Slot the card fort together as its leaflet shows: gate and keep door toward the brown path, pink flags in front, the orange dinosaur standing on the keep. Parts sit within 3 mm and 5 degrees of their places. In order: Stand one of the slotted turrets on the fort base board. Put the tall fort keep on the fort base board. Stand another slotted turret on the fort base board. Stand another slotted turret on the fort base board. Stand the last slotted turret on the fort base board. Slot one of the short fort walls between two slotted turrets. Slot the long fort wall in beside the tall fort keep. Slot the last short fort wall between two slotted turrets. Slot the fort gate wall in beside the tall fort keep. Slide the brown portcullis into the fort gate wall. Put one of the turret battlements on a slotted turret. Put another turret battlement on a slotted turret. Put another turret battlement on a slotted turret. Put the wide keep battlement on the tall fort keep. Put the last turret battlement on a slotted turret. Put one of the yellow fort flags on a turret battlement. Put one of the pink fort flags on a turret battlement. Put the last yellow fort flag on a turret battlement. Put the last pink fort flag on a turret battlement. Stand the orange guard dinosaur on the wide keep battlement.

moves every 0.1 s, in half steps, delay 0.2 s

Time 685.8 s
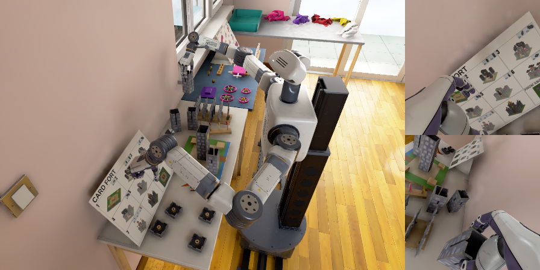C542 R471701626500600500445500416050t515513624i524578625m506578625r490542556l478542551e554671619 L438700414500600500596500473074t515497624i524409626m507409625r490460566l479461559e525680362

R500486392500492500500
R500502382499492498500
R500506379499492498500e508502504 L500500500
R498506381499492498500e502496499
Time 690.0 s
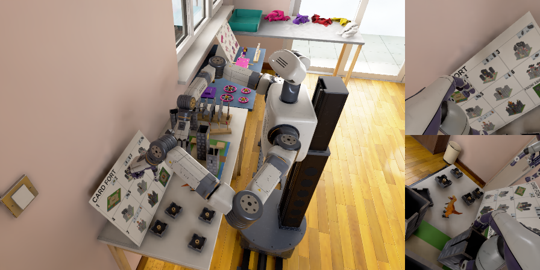C542 R471729485499600500474500403050t515513624i524578625m506578625r490542556l478542551e514671580 L438700414500600500596500473074t515497624i524409626m507409625r490460566l479461559e525680362

R500510500e498496494
R500512500
R500510500
R500508500
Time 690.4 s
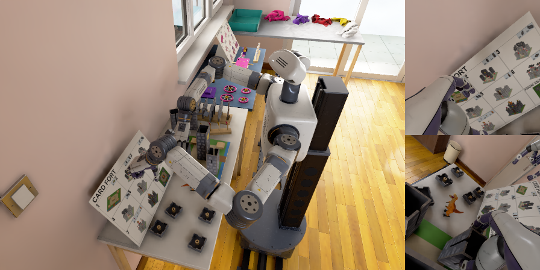C542 R471731485499600501474500403050t515513624i524578625m506578625r490542556l478542551e514671579 L438700414500600500596500473074t515497624i524409626m507409625r490460566l479461559e525680362

R500504500
hold
hold
Rt499507500i500497500m500496499
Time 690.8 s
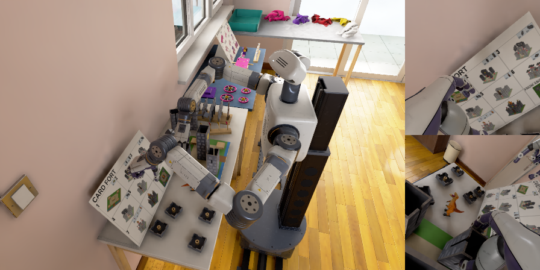C542 R471732484499600500474500403050t515513624i524578625m506578625r490542556l478542551e514671579 L438700414500600500596500473074t515497624i524409626m507409625r490460566l479461559e525680362

Rt500502500i500499500m500499500
Rt500499500i500501500m500501500
Rt500497500i500503500m500503500
Rt500495500i500505500m500505500
Rt500493500i500509500m500509500r500500503l500498504
Rt500496500i500507500m500507500r500499504l500499503
Rr500500505l501498506
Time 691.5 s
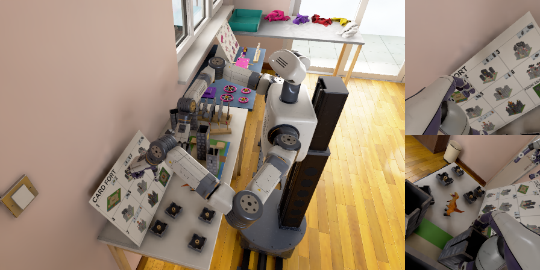C542 R471733485499600500474500403062t515507624i524584625m506584626r490542557l478541552e514672579 L438700414500600500596500473074t515497624i524409626m507409625r490460566l479461559e525680362

Rr500500504l501499504
Rr500500503l500500503
Rr500500502l500500502
Rr500500502
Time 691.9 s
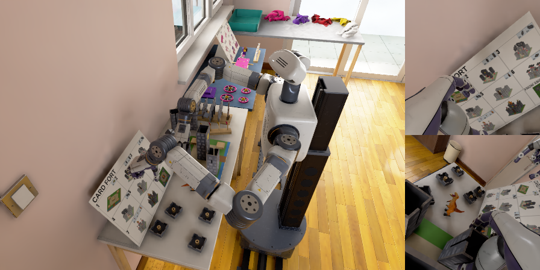C542 R471733485499600500474500403067t515506624i524588625m506588625r490542563l478539558e514672579 L438700414500600500596500473074t515497624i524409626m507409625r490460566l479461559e525680362

hold
Rt500501500r500499501l501500501
Rr500499501
hold
R500488500r500499501 L506496498
R500470500 L519490494
R500444500 L536480490
R500424500 L551474486
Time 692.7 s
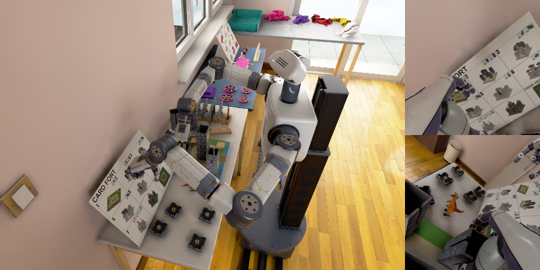C542 R471732485499600500474500403067t515506624i524588625m506588625r490540566l479539559e514671579 L439700414500600500596500473074t515497624i524409626m507409625r490460566l479461559e525680361

R500420500e507466499 L552472484
R500436500500500497500e506470498 L542478488
R499458498e505476496 L526486494
R499482498e502492499
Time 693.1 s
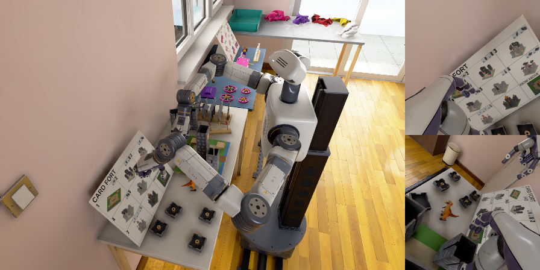C542 R471718485499600500474500403067t515506624i524588625m506588625r490540566l479539560e515665580 L448695411499600500596501473074t515497624i524409626m507409625r490460566l479461559e532679357

R500496500500500500500e500500500 L502500499
hold
hold
B500501499
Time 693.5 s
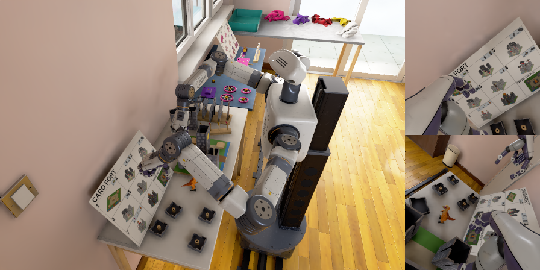C542 R471714485500600500474500403067t515506624i524588625m506588625r490540566l479539560e516664579 L450694411500600500596500473074t515497624i524409626m507409625r490460566l479461559e533679357

B500503490
B501508475
B502514456
B502519442
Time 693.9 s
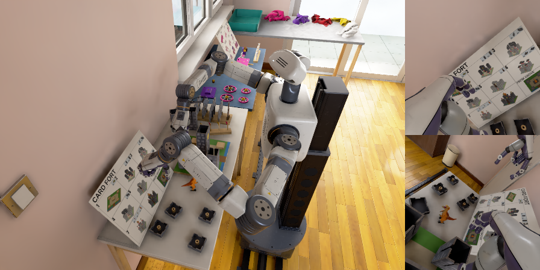C542 R471714486500600500472500404067t515506624i524588625m506588625r490540566l479539560e518664580 L449694412500600500596500471074t515497624i524409626m507409625r490460566l479461559e529679357

B501522434
B500523431
B500521435
B499517445
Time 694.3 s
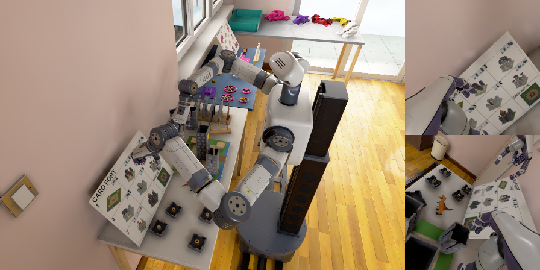C542 R471714499500600500457500410067t515506624i524588625m506588625r490540566l479539560e534664585 L437694430500600500590500456074t515497624i524409626m507409625r490460566l479461559e505679363

B498512462
B499506480
hold
hold
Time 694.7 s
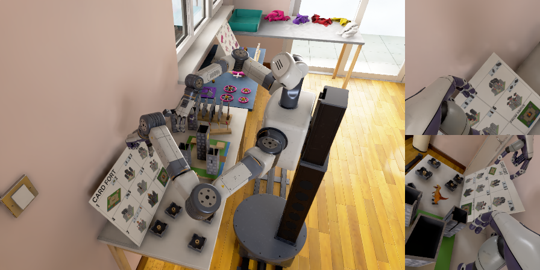C542 R474714510500600500445500417067t515506624i524588625m506588625r490540566l479539560e547664586 L430694447500600500583500444074t515497624i524409626m507409625r490460566l479461559e491679370

hold
hold
hold
hold
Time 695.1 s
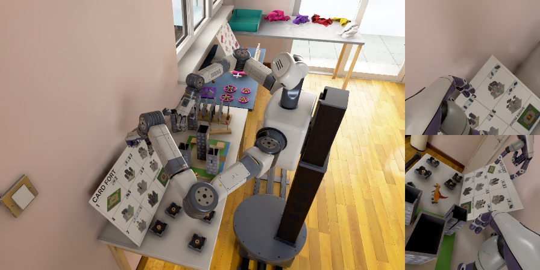C542 R474714511500600500444500417067t515506624i524588625m506588625r490540566l479539560e546664586 L430694448500600500583500444074t515497624i524409626m507409625r490460566l479461559e491679370

R493504516500506500500t500498500i500501500m500501500
R486508539500514500500
R475512566500524500500t500499500
R468516583500530500500
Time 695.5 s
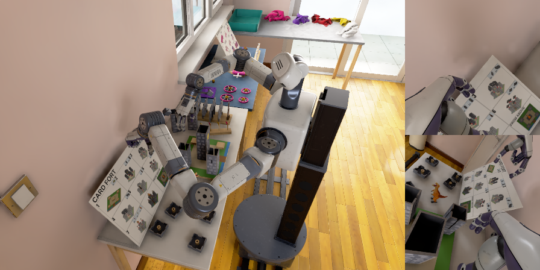C542 R473715514500600500441500419068t515505624i524588625m506588625r490540566l479539560e547664587 L430694447500600500583500444074t515497624i524409626m507409625r490460566l479461559e491679370

R463520595500534500500e524502522
R459520600500536500500
R459520603500538500500
R459520603500538500500
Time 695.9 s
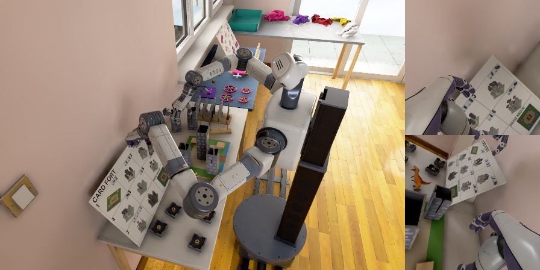C542 R466718531500600500425500434069t515505624i524588625m506589625r490540566l479539560e552665592 L430694448500600500583500444074t515497624i524409626m507409625r490460566l479461559e491679370

R458520604501538502500
R459518603501538502500e508502506
R463518595501536502500e505500503
R466516587501532502500e500500500
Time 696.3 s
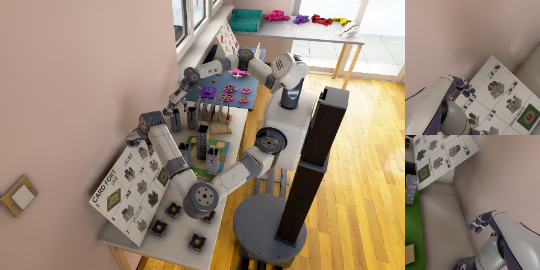C542 R458722551500600500411500455069t515505624i524588625m506589625r490540566l479539560e554667594 L430694448500600500583500444074t515497624i524409626m507409625r490460566l479461559e491679370

R473514567501526502500
R481510548500518500500
R489504525
hold
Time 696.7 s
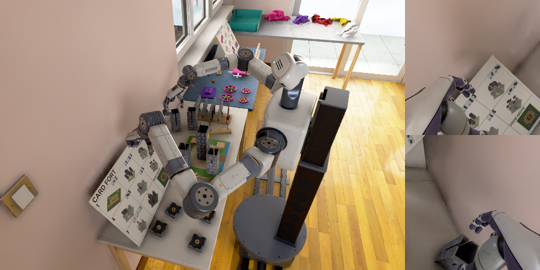C542 R452725565500600500404500472069t515505624i524588625m506589625r490540566l479539560e554668594 L430694448500600500583500444074t515497624i524409626m507409625r490460566l479461559e491679370

hold
hold
R500516500
R500530500
R500544500
